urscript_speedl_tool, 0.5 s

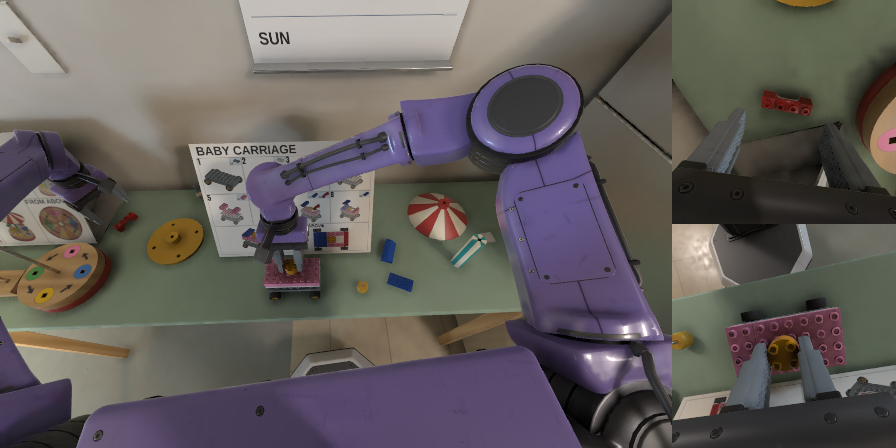R -103 509 230, 2 97 -24, -100 1 -2, 31. L -629 540 412, -11 99 5, -42 0 -91, 76. Base. Camera 617, 0 83 55, 100 0 0

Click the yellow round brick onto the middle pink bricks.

speedl(in_tool([-0.003, 0.000, 0.012, 0.00, 0.00, 0.00]), a=5) # right
rq_move(202) # right
speedl(in_tool([0.000, 0.000, 0.000, 0.00, 0.00, 0.00]), a=5) # left
rq_move(50) # left
set_base([0.000, 0.000, 0.000])
